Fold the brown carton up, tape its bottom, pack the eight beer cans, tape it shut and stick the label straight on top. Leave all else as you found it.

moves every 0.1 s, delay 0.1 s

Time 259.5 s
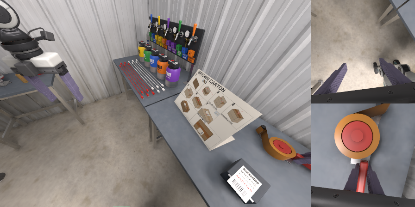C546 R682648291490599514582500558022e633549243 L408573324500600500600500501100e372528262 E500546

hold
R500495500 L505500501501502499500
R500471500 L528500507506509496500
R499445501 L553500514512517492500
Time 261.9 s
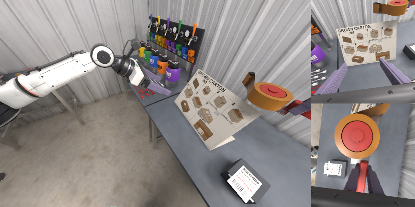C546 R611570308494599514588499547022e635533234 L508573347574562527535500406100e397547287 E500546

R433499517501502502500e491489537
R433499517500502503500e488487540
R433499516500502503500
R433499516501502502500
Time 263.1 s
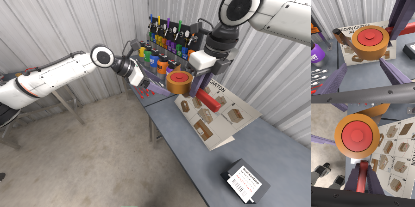C546 R535567331505598520589486544022e597514286 L507573346573563526534500406100e397547287 E500546

R521484516510470479500
R529483516510471477500e506487491
R529482517510472476500e509487489
R527481518511472477500e514491487
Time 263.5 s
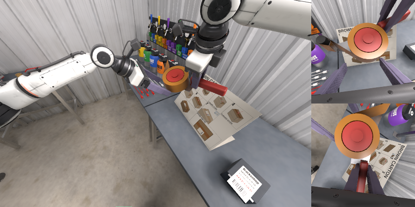C546 R543560338523589540552454572022e597509284 L507572347574562527535500406100e397547287 E500546

R526481518511472478500e518495485
R525480517511473478500e523498482
R524480517511473478500e526501479
R521482516510475479500e527504478
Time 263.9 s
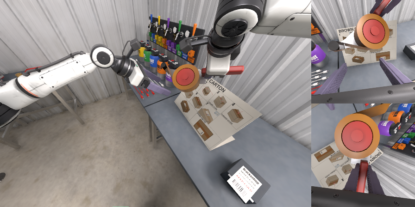C546 R555551347529568567493431572022e607508277 L507573347574562527535500406100e397547287 E500546

R513488509506484487500e518504484
Re508502493
R499498500
hold
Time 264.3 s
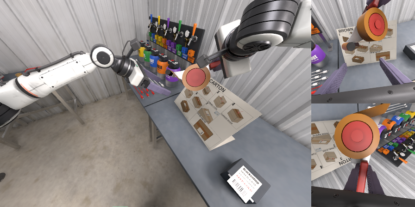C546 R559548350527561575474430566022e611509273 L507572347574562527535500406100e397547287 E500546

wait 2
L500500499
hold
L500501499
hold
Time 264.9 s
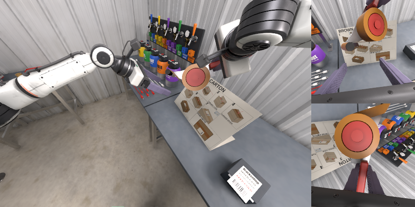C546 R559548350527561574475430567022e611509273 L508572346574562527535500406100e397547287 E500546

hold
hold
B500500498
B500500493
B500500486
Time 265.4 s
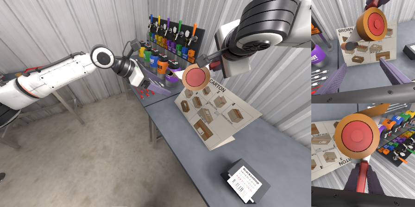C546 R559548350527561574475430567022e611509273 L508573346574562527535500406100e397547287 E500546

R500499500501500502500 B500500479
R501499499 L501499500 B500500471
R501499499500500501500 B501500464
B501500457
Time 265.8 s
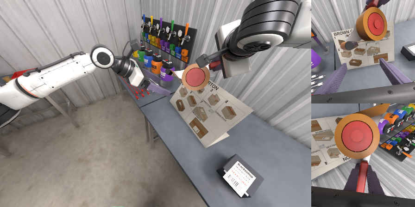C546 R559549350526561575476429566022e612509273 L508572346574562527535500406100e397547287 E500546

B501500451
R500499499 L501500499 B500500445
L501500499 B500500439
B501500434
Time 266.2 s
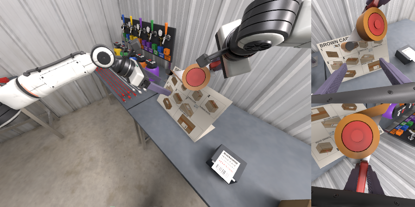C546 R559549350527561575476429566022e613509270 L508573346574562527535500406100e399547289 E500546

R500499499 B501500430
L500500500 B501500427
B501500423
R500498499 B501500420
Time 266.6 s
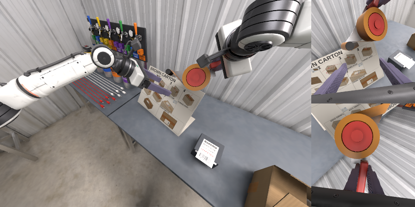C546 R559549349526561575476429566022e612509273 L508573346574562527535500406100e397547287 E500546

B501500418
B501500418
R500499499 B502500417
B502500417
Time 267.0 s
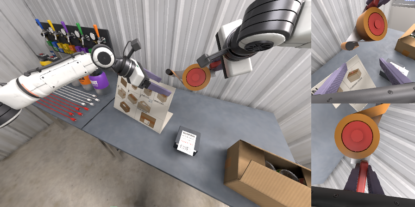C546 R559548349526561575476429566022e614509269 L508573346574562527535500406100e400547290 E500546

B501500417
B501500419
B501500421
B501500424
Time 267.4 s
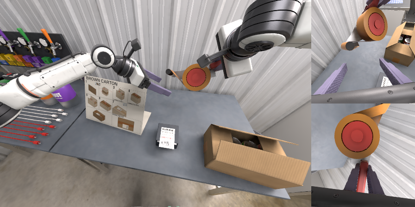C546 R559549349526561575476429566022e614509269 L508573346574562527535500406100e399547290 E500546

B501500428
B501500432
B501499436
B501499441
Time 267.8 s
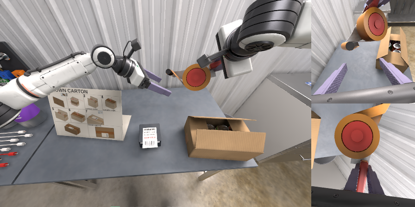C546 R559549349526561575476429566022e613509270 L508573346574562527535500406100e399547289 E500546

R499499500 B501500447
B500501453
B500500459
B500500466
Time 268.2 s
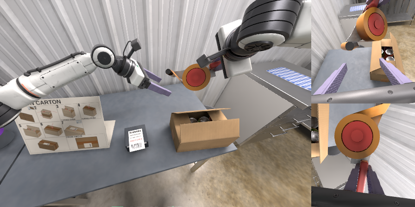C546 R559549350526561575476429566022e612509273 L508573346574562527535500406100e397547287 E500546

L499500500 B501500474
R499499500 B501500481
R498498500 B500500488
R498499500 B499500493
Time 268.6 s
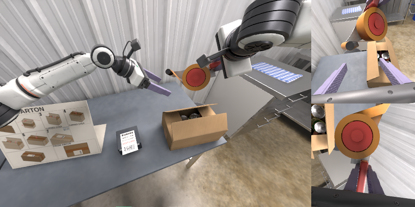C546 R559549350526561575476429567022e612509273 L508573346574562527535500406100e397547287 E500546

B490500488
B476500473
R502497496 B463501459
B461502456
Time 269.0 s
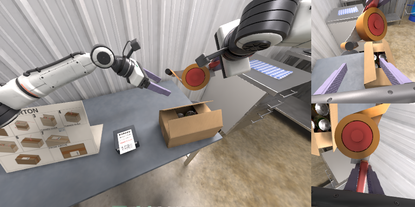C546 R559549350527561574476430567022e611509273 L508573346574562527535500406100e397547286 E500546

B470501466
R497500502 B486500484
R497501505
R498501504
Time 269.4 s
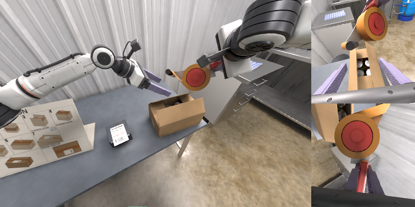C546 R559548350526561575475429566022e611509274 L508572347574562528535500406100e397547287 E500546

L499500500
hold
hold
hold
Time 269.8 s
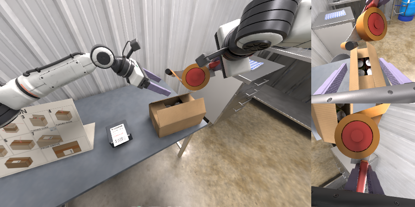C546 R559548350527561575476429566022e611509273 L507573346574562527535500406100e397547287 E500546

R512501519505491492500 L499519500
R524502538510482483500 L499538499
R530504546511478480500 L500546500
R529502546511477480500 L500542500
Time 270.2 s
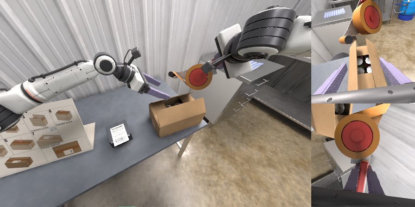C546 R565549360522550584454430554022e618516268 L507583346574562527535500406100e396553285 E500546

R528502545512477480500e521520477 L499527499
R527502544512477480500
R527502543512477479500
R528505542512478480500
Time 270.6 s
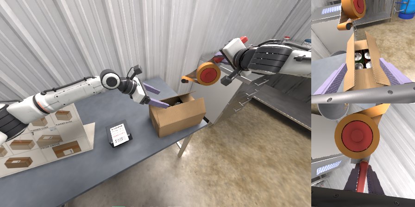C546 R578551383501528596418445516022e625524261 L507592346574562528535500406100e396557284 E500546

R529511537511479482500
R528518528509480486500 L500500500
R525526513505484493500
R521531500501489499500
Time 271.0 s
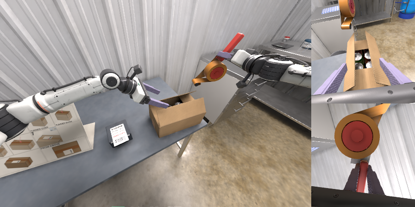C546 R589559395477517596409462485022e627534260 L507592346574562528535500406100e396557284 E500546

R519531494500492502500
R519533491500493504500
R519537489499494506500
R521539487498494507500
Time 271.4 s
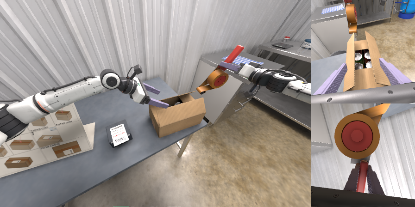C546 R597572392466517593413458476022e628550256 L507592346574562527535500406100e396557284 E500546

R521538487499493508500
R514525491500495505500
R505509497
hold
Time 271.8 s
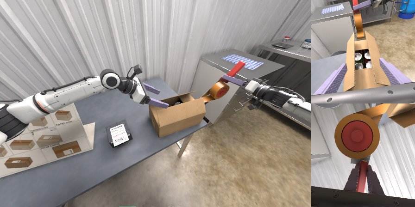C546 R604586388457515589419450469022e626557255 L507592346574562527535500406100e396557284 E500546

hold
R500498499
hold
hold
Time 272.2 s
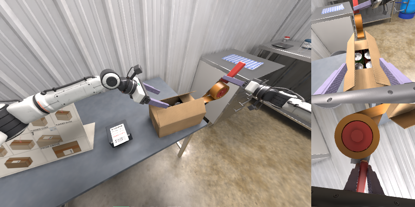C546 R604586388457515589419450470022e626557255 L507592346574562527535500406100e396557284 E500546

L500499501
hold
hold
L499500499
hold
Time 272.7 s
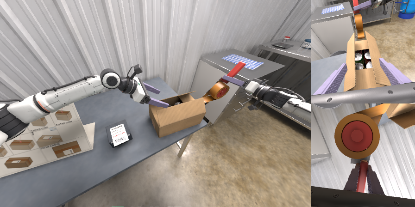C546 R604586388457515589419450469022e626557255 L507592347574562527535500406100e396557284 E500546

R499504500500500501500 L499507500
R497518501499500502500 L499524501e501508498
R495527500499500503500 L499537502e502513496
R495523500 L499537502
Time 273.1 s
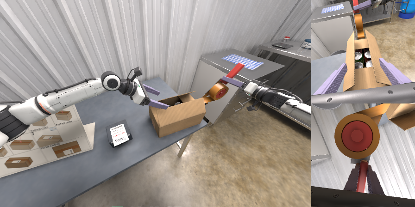C546 R602593388457515589420448470022e624561256 L507601347574562527535500406100e397560283 E500546

R495515498499500502500 L499530501
R495508498499500501500 L499526499
R495505498 L499526499
R494504498 L499526499
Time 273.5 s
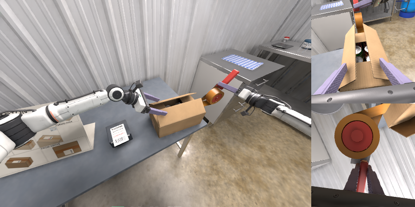C546 R600598388457515589420447470022e623564257 L507612348575561528535500406100e398566282 E500546

R494503498 L499526499
R494502498 L499524498
R492502497 L498522498
R489500497 L498518498
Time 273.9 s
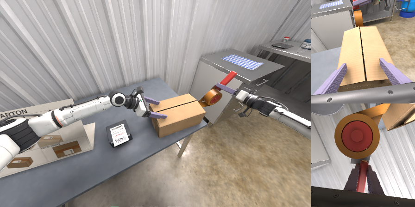C546 R598600387457515589420447471022e623565256 L507617348575559529535501406100e399569281 E500546

R489498497
R491495498
R492491498
R493485499
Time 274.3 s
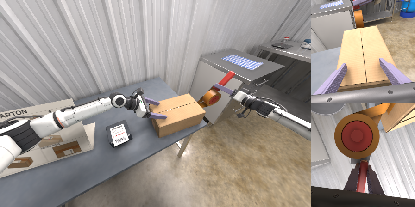C546 R596598386458516589419450471022e624564254 L507617348575559529535501406100e399569281 E500546

R493481499500499503500
R493479499500499503500
R493479500499499503500
R493478500499499503500
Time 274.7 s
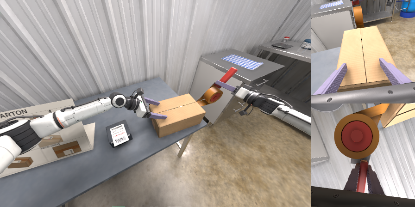C546 R595591385458515590418452470022e627559253 L507617348575559529535501406100e399569281 E500546

R492479499500499502500
R490481498500499501500
R489484498500499500500
R488485498501499499500
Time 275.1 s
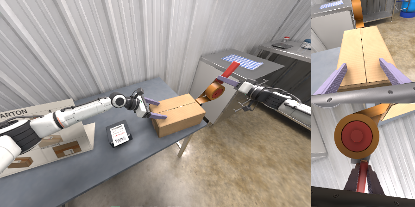C546 R593582385459516590416456469022e629555251 L507617348575559529535501406100e399569281 E500546

R488488497501499499500
R491490497501500497500 L497514497
R491489498502499497500
R492489498502499496500
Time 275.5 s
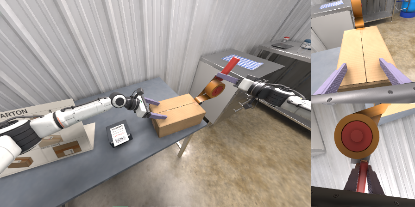C546 R589577383459516590414460468022e630552250 L507617348575559529535501406100e399569281 E500546

R492490498502500495500
R492493498502500496500
R491496498502500496500
R491498498501500496500
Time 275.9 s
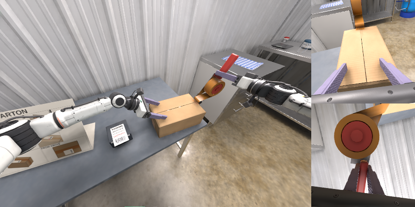C546 R585574382460516590412467467022e631550249 L507617348575559529535501406100e399569281 E500546

R490497497501500496500
R489499497502500495500
R488502497503500494500
R488503497502499494500
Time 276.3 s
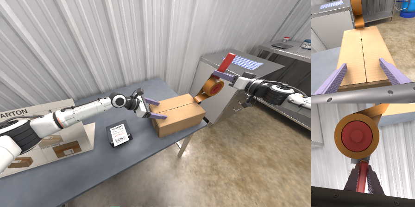C546 R581573380461517591409474466022e631549249 L507617348575559529535501406100e399569281 E500546

R486505496502499493500
R481504494503500492500
R475505492502500492500
R472505491502500492500
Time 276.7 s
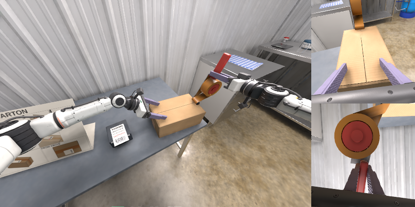C546 R574572378463516592408484466022e631548250 L507618348575559529535501406100e400569281 E500546

R472505491502499491500
R472505491502499491500
R472506491502499492500
R472506490502499492500
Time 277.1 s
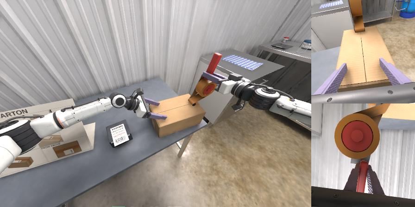C546 R561571373465516592406497465022e630547253 L507617348575559529535501406100e400569281 E500546

R476506492501500493500
R486507496500500496500
hold
hold
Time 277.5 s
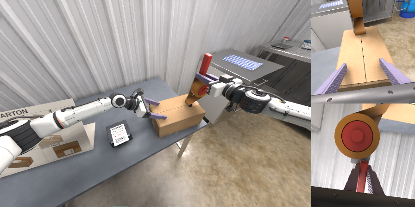C546 R555570371466516593406503465022e629547255 L507617348575559529535501406100e400569281 E500546

L496499501500500499528
L493486506502500494500
L486483525504500488500
R500508500 L477490542505500486500
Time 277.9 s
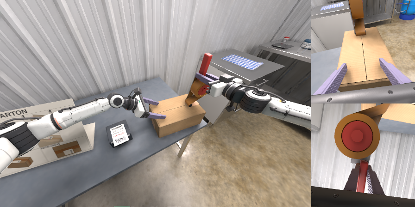C546 R555570370466516593406503465022e629547255 L504613352580551530535500406100e398572278 E500546

L472498549505500485500
L472500548506500485500
L476505540505500488500
L482511530504499491500
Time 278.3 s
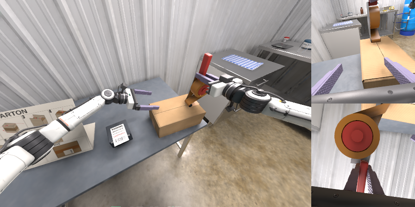C546 R555570370466516593406503465022e629547255 L493613370589533532535499406128e410581279 E500546

L491517517503499495500
R498508499 L497521506
R489509496501500496500 L499516502
R478509492501499493500 L498515501
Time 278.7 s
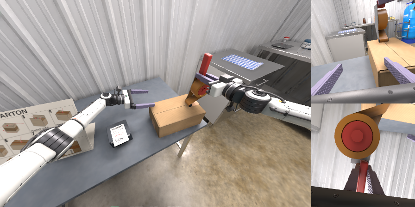C546 R554570370466516593406504465022e629547256 L490617376591524533535499406128e418582282 E500546

R470511490501499491500 L498515500
R467512489502500490500 L498515500
R465514488502500491500
R465515489501499491500
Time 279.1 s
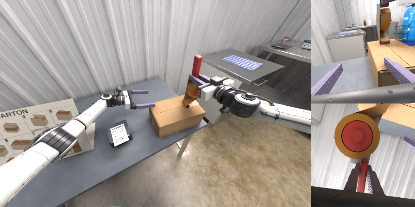C546 R540570365469515594408522467022e624550264 L490618376592522534535497406128e419582283 E500546

R465516489500499492500
R465516488500500492500
R464516487500500493500
R464515488500499493500
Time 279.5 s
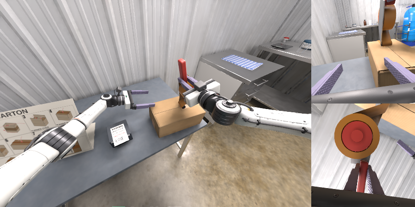C546 R525571360472514595413538469022e615553274 L490618376592522534535497406128e419582283 E500546

R465514488500499493500e473507525
R465513488500499493500
R464513488500499494500
R465512489500500495500
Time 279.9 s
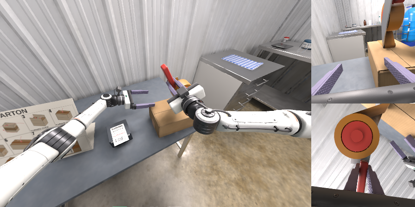C546 R512572355473514595419550470022e603555285 L490617376592522533535497406128e418582282 E500546

R465513489500500494500
R465514489500499494500
R465514488500499495500
R466514488500500496500
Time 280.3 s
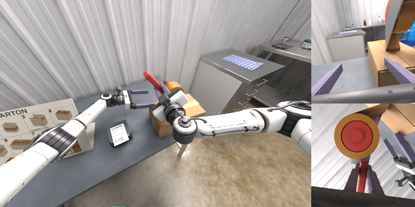C546 R496575349476512596427563473022e587559292 L490617376592522533535497406128e418582282 E500546

R465514488500500496500
R465514488500499495500
R465514488500499495500
R466513489500499496500
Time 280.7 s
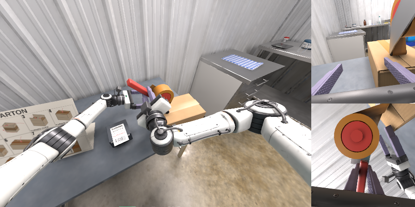C546 R483578344477511597434571476022e569562296 L490617376592522533535497406128e418582282 E500546

R465513489500500496500
R466512489500500496500
R472510490499499498500
R479508493499499499500
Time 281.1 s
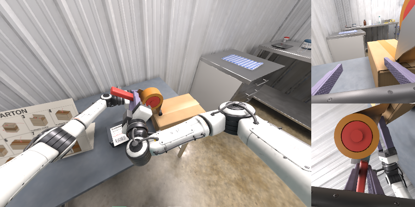C546 R469581339479510597441578479022e554565296 L490617376592522533535497406128e418582282 E500546

R483508495499499500500
R484508495499500500500
R486510496499500500500
R489512497499499500500
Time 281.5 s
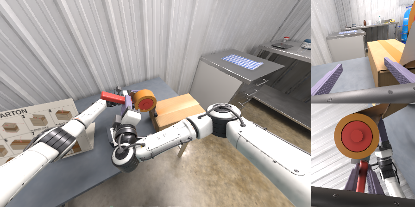C546 R462583336479509597444581480022e546566294 L490617376592522533535497406128e418582282 E500546

R496513500500500498500
R502514503501501496500
R504514504
R505515504502501496500
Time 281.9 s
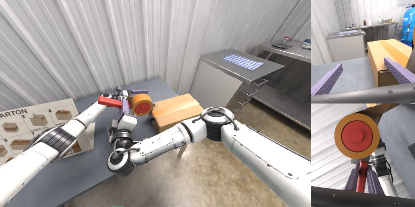C546 R460589335478510597444580479022e545568293 L490617376592522533535497406128e419582282 E500546

R505517504
R505518504
R505519504501501495500
R506516504501501496500
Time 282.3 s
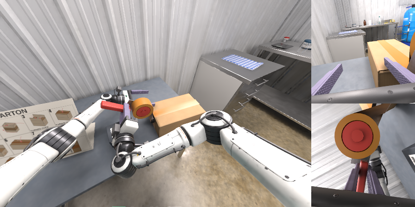C546 R460596334477510597444580479022e545572291 L490617376592522533535497406128e419582282 E500546

R512504507499501502500
R518492509497501508500
R520485510497501509500
R519485509497501509500
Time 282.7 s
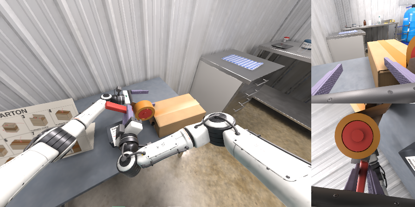C546 R464596336476512596436572475022e552572292 L490617376592522533535497406128e418582282 E500546

R517487509497501509500
R514488507498501508500
R504486504498501507500
R495480501499501506500
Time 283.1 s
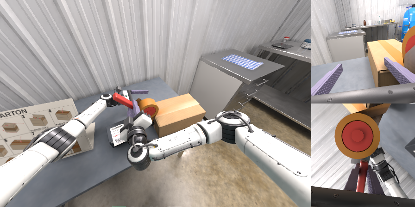C546 R470590339474514596424558471022e559571293 L490617376592522533535497406128e418582282 E500546

R493467499499501505500
R499454500499500504500
R503446502499500503500
R505445503499500503500
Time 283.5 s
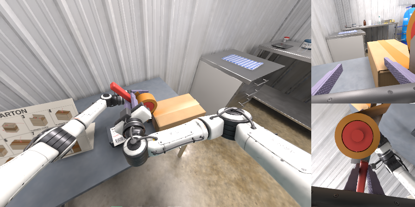C546 R469575338474515595420552470022e558565295 L490617376592522533535497406128e418582282 E500546

R505445503500500504500
R505450504500500504500
R503469503
hold
